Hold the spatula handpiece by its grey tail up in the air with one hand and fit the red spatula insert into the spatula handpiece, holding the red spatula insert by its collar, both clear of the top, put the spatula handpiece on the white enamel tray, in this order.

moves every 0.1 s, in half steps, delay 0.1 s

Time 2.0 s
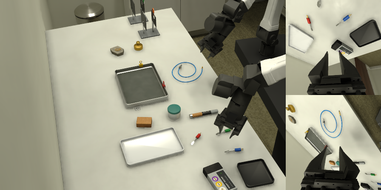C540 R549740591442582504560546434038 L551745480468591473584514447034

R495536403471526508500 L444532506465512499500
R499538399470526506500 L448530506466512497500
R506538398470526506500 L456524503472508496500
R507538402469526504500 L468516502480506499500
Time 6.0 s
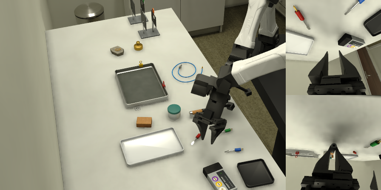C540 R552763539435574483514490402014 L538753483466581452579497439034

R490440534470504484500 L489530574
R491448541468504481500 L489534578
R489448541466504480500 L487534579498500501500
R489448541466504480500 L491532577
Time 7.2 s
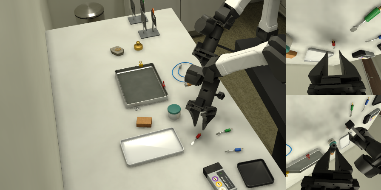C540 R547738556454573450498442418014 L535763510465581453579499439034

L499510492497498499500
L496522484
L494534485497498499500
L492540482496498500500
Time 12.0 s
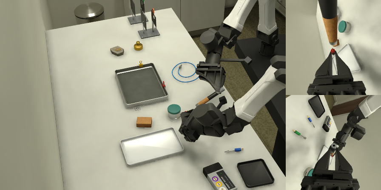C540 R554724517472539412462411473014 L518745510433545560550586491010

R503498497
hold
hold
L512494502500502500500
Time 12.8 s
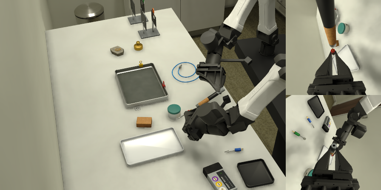C540 R554724517472539412462411473014 L523743510434546560550586488010

L518488506500502500500
L514490507502504499500
L515492509504506498500
L515490511506510500500
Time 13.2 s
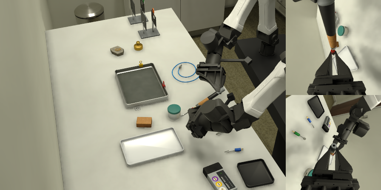C540 R554724517472539412462411473014 L525742511435546561549586488010

L516488513508512499500
L518488517
hold
hold
R501500497500498504500 L512494513501508502500
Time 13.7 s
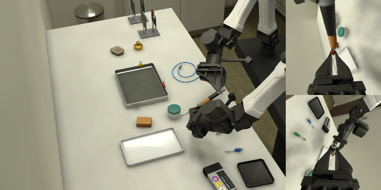C540 R554724517473538412462411473014 L526741511436545562550586488010

R503502497500496506500 L510496509498506505500
R503502497500496506500 L510496509498508505500
R504500498500496506500 L511496511500508504500
R502500499500496506500 L512492513500510504500
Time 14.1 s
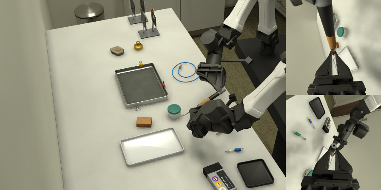C540 R555724517474538411465411472014 L526742512436545562547587485010

R501500497500498506500 L512492513500510504500
R505498496500496506500 L514492514502512504500
R500498500500498506500 L515492515503512503500
hold
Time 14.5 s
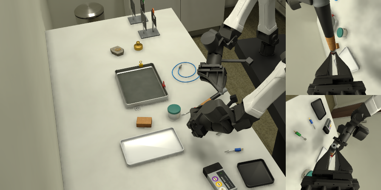C540 R556724517475538411469410470014 L527742512437544564545588483010

L512492513503510501500
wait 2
R497494499499500503500 L506492508503504501500
R499492498 L500492504501502502500
R506490498499498503500 L496496502
R506490500 L494498500500502500500
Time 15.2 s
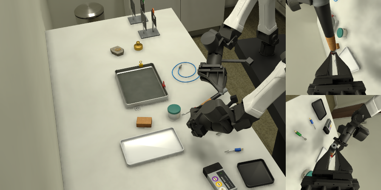C540 R556725517476538411469410470014 L526742511437544564544588482010

R504488500496498502500
R504490500
hold
hold
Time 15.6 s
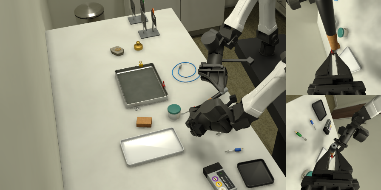C540 R557724517476538411469410470014 L526741512437544564544588482010

L503498501503498501500
L505494502503496501500
L507496495503490501500
L507496491503486501500
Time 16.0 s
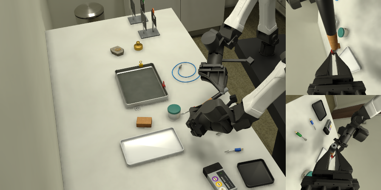C540 R557724517476538411469410470014 L526741512436544563544588484010

L507498491504484500500
L506498493504484500500
L506496493503486501500
L504494494503490501500
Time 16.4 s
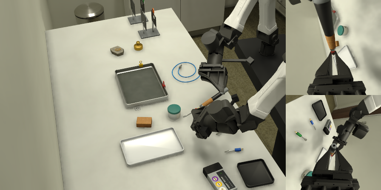C540 R557724517476538411469410470014 L528742510430543557546588490010

L507492501503498503500
L510490509505504502500
L513488512505508502500
L515486515507512501500
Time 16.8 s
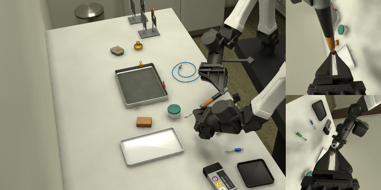C540 R557724517476538411469410470014 L529742510429542556546588493010

L514486514
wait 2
R497492499499502503500 L506490510503504501500
L502490506501502502500
R496492500499504503500 L502492506
R494492500 L502492506501502502500
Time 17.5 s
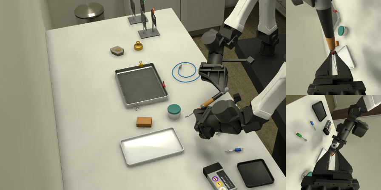C540 R557724517477538411469410470014 L529742510429542557546588493010

R494492500498504501500 L503490507
R495492498498504501500 L506490508503504501500
R492492501499506503500 L506490510503506503500
R490492502499508503500 L509490511
L508490510503506501500
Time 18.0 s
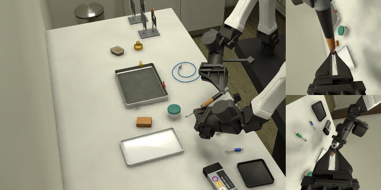C540 R557724517476538411468410470014 L529741510429541558546589493010

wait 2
R486500502502506504500 L512492514504508500500
R480502504502510506500 L516488517504510500500
R476504504504512505500 L522486521506514500500
R467506505505518507500 L529484529506516500500
R454510510508524510500 L537478537508522499500
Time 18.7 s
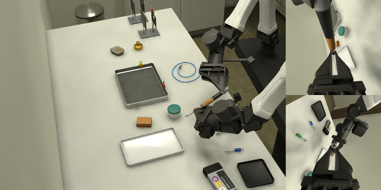C540 R557724517475538411467410471014 L530741510430541558546589493010

R443512515509528511500 L543474543510526498500
R441512515 L544474545
R441512515508530510500 L542474543511526500500
hold
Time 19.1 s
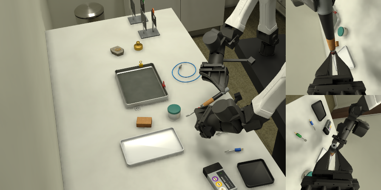C540 R557724517474539411468410470014 L530741511430542558547588492010

hold
R430512520508534510500 L552470552515532500500
R419514523511540511500 L562466561517538499500
R402520530512548514500 L578462574522546500500
R383526537516556517500 L596456586525556498500
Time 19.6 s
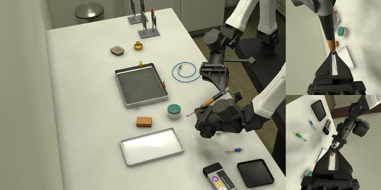C540 R556724517473539412467410470014 L531740511431542559547588493010

R366532547519564520500 L613450596529564497500
R353536554522570521500 L625446604531572496500
R352536556521572519500 L627446604531572496500
R357534552521570519500 L621448600529570497500
R380528540518556517500 L598458585524556496500
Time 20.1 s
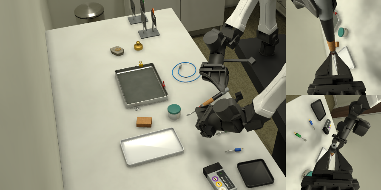C540 R556724517472539412467410471014 L532740512431541560546588493010

R406520528512542514500 L571464568518544497500
R427514521509534511500 L554472553514532498500
R446508516506524508500 L540478540511522500500
R466502507503514507500 L522482523504514500500
R486496502500506504500 L506488508501504502500
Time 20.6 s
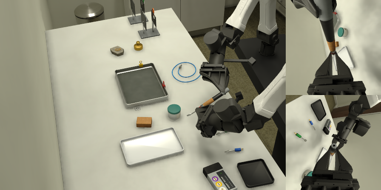C540 R557724516473539412467410470014 L531741511430542558547588493010

R503490497497498503500 L493492494496496502500
R516488496496492502500 L484496483494488502500
R516486496496492502500 L484498483494488502500
hold
L486496486
hold
R512488497 L487496488
R504490500497496503500 L496496495497496503500
R498494501499500503500 L504496498501500502534
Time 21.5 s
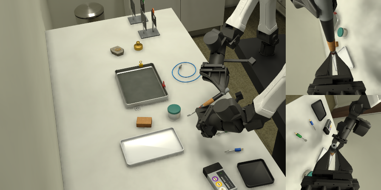C540 R558724516474539411468410470014 L531741510430543557547588493010

R498494501499500503500 L505496502503502501500
hold
L503498501500500500500
hold
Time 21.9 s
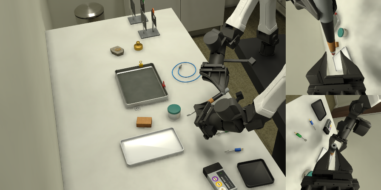C540 R557724516474539412468410470014 L531741511430542558547588493044

hold
L503498497
L510494492
R497494499 L519488483
R488500498502500506500 L533480469498500501500
R478506498508498510500 L540476462494502502500
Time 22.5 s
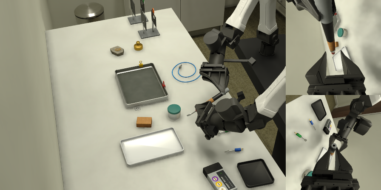C540 R557724516474539412468410470014 L534739508430542558547588493044

R466514490516494517500 L536476461486508503500
R456522488522492523500 L528480467478512505500
R447528487526492526500 L522488469472514505500
R445530488528490525500 L518494469466516506500
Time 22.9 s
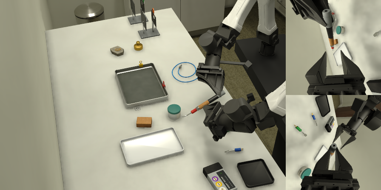C540 R551728515473547416480412458014 L540735501432547556544588481044

R446530485528488527500 L515496468464518506500
R452530483528488527500 L512494467464518508500
R449530486528490527500 L512494467466516507500
R447530487528490527500 L510496468464516508500
